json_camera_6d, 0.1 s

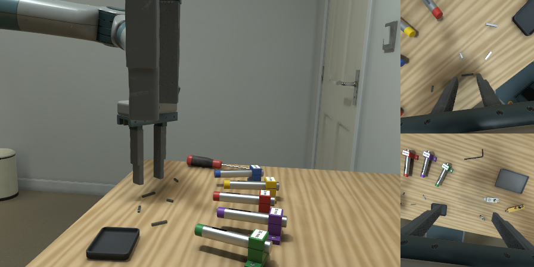R -44 -36 369, -2 98 19, -6 19 -98, 128. L -113 92 777, -3 98 19, -66 13 -74, 47. Camera 1088, 2 -98 -19
{"right": {"position": [-0.044, -0.036, 0.369], "rotation": [0.998, 0.035, -0.052, -0.058, 0.190, -0.980], "gripper": 0.128}, "left": {"position": [-0.113, 0.092, 0.777], "rotation": [0.749, 0.148, -0.646, -0.662, 0.127, -0.738], "gripper": 0.047}}

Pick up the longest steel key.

{"right": {"position": [-0.044, -0.036, 0.369], "rotation": [0.998, 0.034, -0.052, -0.058, 0.190, -0.980], "gripper": 0.128}, "left": {"position": [-0.113, 0.105, 0.777], "rotation": [0.732, 0.152, -0.665, -0.681, 0.125, -0.721], "gripper": 0.047}}
